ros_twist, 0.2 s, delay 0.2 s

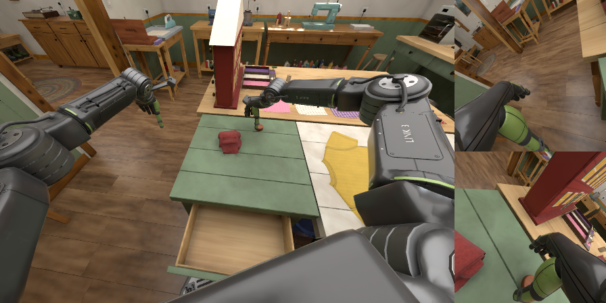R 635 -319 853, -1 1 -100, 100 5 -1, 84, tips 15 -3 124, 21 96 125, 4 96 125, -12 97 122, -28 96 107. L 708 97 908, -1 -1 -100, -98 -18 1, 96, tips 15 12 123, 21 -104 125, 4 -106 125, -13 -107 122, -28 -104 102. Base. Head -18 49. Camera 99 -25 1309, 63 -20 -75, -30 -95 0

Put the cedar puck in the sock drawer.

right_twist: {linear: {x: -0.021, y: -0.039, z: -0.007}, angular: {x: 0.00, y: 0.00, z: 0.00}}
right_gripper: {position: 0.084}
right_thumb: {thumb_x: 0.000, thumb_y: 0.000, thumb_z: 0.000}
right_index: {index_x: 0.000, index_y: 0.000, index_z: 0.000}
right_middle: {middle_x: 0.000, middle_y: 0.000, middle_z: 0.000}
right_ring: {ring_x: 0.000, ring_y: 0.000, ring_z: 0.000}
right_little: {little_x: 0.000, little_y: 0.000, little_z: 0.000}
left_twist: {linear: {x: 0.000, y: 0.000, z: 0.000}, angular: {x: 0.00, y: 0.00, z: 0.00}}
left_gripper: {position: 0.096}
left_thumb: {thumb_x: 0.000, thumb_y: 0.000, thumb_z: 0.000}
left_index: {index_x: 0.000, index_y: 0.000, index_z: 0.000}
left_middle: {middle_x: 0.000, middle_y: 0.000, middle_z: 0.000}
left_ring: {ring_x: 0.000, ring_y: 0.000, ring_z: 0.000}
left_little: {little_x: 0.000, little_y: 0.000, little_z: 0.000}
cmd_vel: {linear: {x: 0.000, y: 0.000}, angular: {z: 0.00}}
head: {pan: 0.00, tilt: 0.00}
